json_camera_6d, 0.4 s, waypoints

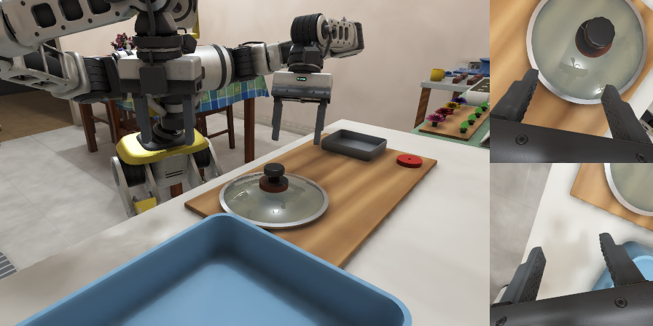R -123 -44 537, 0 91 42, 99 4 -10, 60. L 100 -52 655, -13 99 -2, -96 -12 27, 70. Base. Camera 339, -1 -91 -42
{"right": {"position": [-0.123, -0.044, 0.537], "rotation": [0.108, -0.417, 0.902, 0.994, 0.044, -0.099], "gripper": 0.060}, "left": {"position": [0.100, -0.052, 0.655], "rotation": [-0.266, -0.055, -0.962, -0.955, -0.118, 0.271], "gripper": 0.070}, "base": [0.000, 0.000, 0.000]}

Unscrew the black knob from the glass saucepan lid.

{"right": {"position": [-0.027, -0.047, 0.564], "rotation": [0.611, -0.331, 0.719, 0.791, 0.249, -0.559], "gripper": 0.060}, "left": {"position": [0.096, -0.030, 0.665], "rotation": [-0.438, -0.229, -0.869, -0.849, -0.212, 0.484], "gripper": 0.070}, "base": [0.000, 0.000, 0.000]}
